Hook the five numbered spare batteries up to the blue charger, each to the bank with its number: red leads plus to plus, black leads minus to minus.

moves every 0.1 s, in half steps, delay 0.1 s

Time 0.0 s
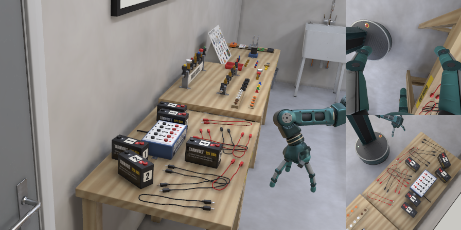C523 R623696574500600500420500560148t500416653i573542653m427542653e673625588

hold
B504500500
B514500501
B528500502
B542500503
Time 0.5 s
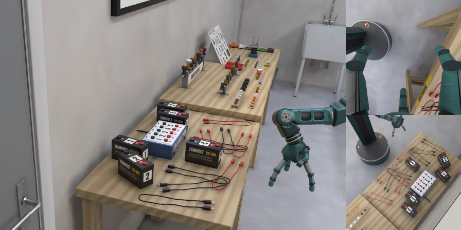C523 R620696576499600500420499560148t500416653i573542653m427542653e669625591

B553500503
B561500503
B564500504
B563500504
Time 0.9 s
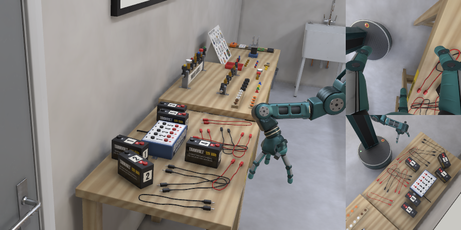C523 R599697590500600500419500559148t500416653i573542653m427542653e650625605

B559500504
B552500503
B542500503
B528500502
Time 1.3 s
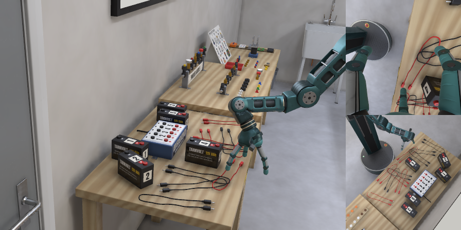C523 R583697601500600500419500558148t500416653i573542653m427542653e635625615

B513500501
B509500505
B516500514
B531501527
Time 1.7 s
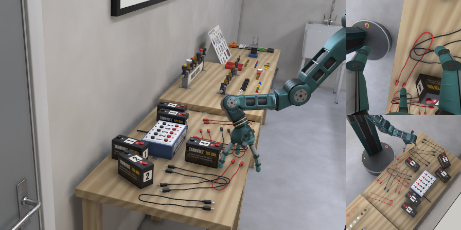C523 R578696603500600500418500557148t500416653i573542653m427542653e628624619

B545502539
R486506507 B556503547
B562503551
R496502498 B564503552
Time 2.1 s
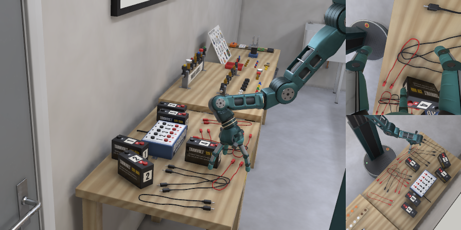C523 R560697600500600500411500546148t500416653i573542653m427542653e608625622

B563503552
B558503549
B549502542
B538501531
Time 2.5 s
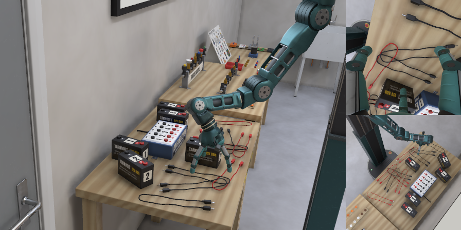C523 R545696594500600500406500534148t500416653i573542653m427542653e591625623

B524501519
R504498502
hold
hold
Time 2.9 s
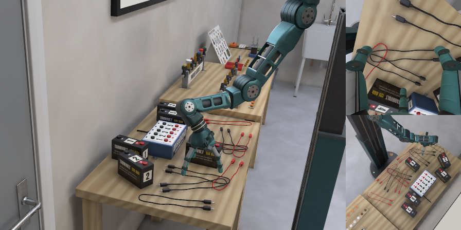C523 R538697592501600500404501530148t500416653i573542653m427542653e581624623

hold
hold
hold
hold
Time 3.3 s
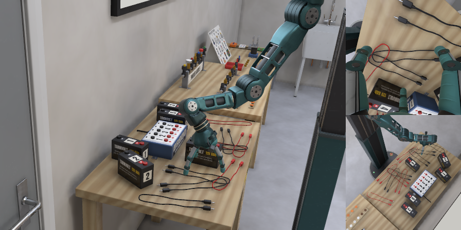C523 R539697592500600500405500530148t500416653i573542653m427542653e581625623

hold
hold
R486492516497504507500t500503500i497498500m503498500
R464488537493510516500t500509500i493496500m507496500
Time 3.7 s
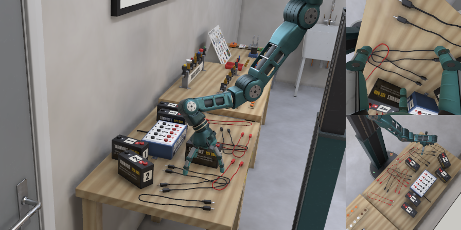C523 R539696592500600500405500530148t500416653i573542653m427542653e581624623

R445480561490514524500t500512500i490494500m510494500
R436470577488518527500t500510500i490495500m509495500
R438464586487518529500t500508500i491495500m509495500
R446462588489518530500t500505500i491495500m509495500
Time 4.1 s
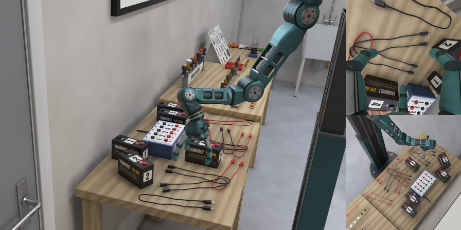C523 R525690607480598492411485542124t500429653i560535653m439535653e586629633

R451464592492518529500t500505500i491495500m509495500
R457466594492518527500t500506500i491495500m509495500
R463468600493518525500t500507500i491495500m509495500
R470470603495520526500t500508500i490494500m510494500
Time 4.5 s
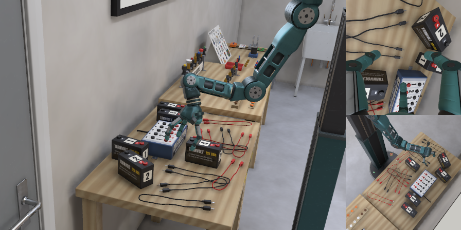C523 R516683627460591490421471554103t500437653i550529653m450529653e591632642

R480474607498520525500t500508500i490494500m510494500
R488478608499520522500t500508500i490494500m510494500
R496484609500520520500t500508500i490494500m510494500
R504488611500520520500t500508500i489494500m511494500
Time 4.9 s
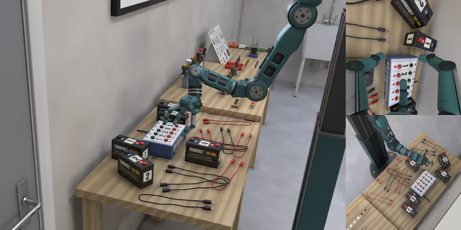C523 R512678650445583495435461565078t500447653i539522653m461522653e596633648

R515498609501520518500t500509500i489494500m511494500
R526506605501522513500t500512500i489494500m511494500
R537518599500522511500t500512500i489493500m511494500
R549532593499522508500t500513500i489494500m511494500
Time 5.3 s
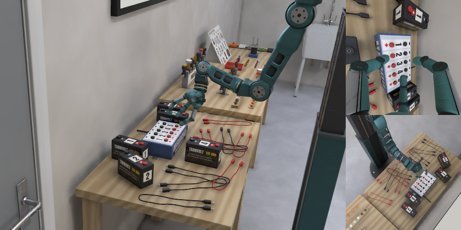C523 R517679672436577504450455574051t500459653i526515653m474515653e603635653

R560550577496522505500t500513499i495497499m506497499
R567562557493520501500t500513499i496497499m505497499
R572574536490518498500t500504500i497498499
R572580516489516495500t500509496i484491493m515491493
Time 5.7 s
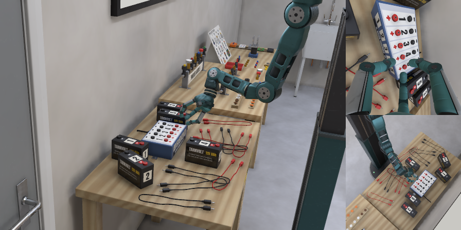C523 R530691685435576509462458582030t500474652i519511652m481511652e611637652

R571584496487514494500t500501500i499499500m501500500
R566582483485512494500t500504500
R551566479487510494500t500500502
R533544484491506496500t500503501
